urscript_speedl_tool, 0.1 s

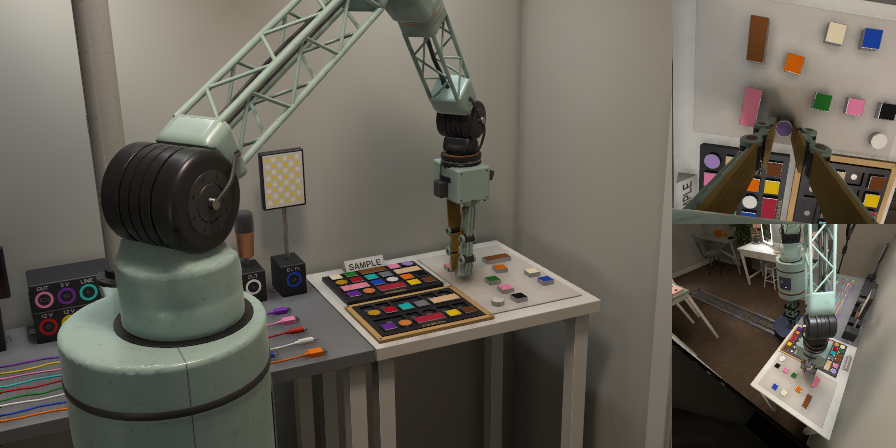R 254 754 1924, 0 100 0, 36 0 -93, 26. Base. Camera 795, -1 32 95, 100 4 0

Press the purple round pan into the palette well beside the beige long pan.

speedl(in_tool([-0.039, 0.033, -0.050, 0.00, 0.00, 0.00]), a=5)
rq_move(229)
set_base([0.000, 0.000, 0.00])
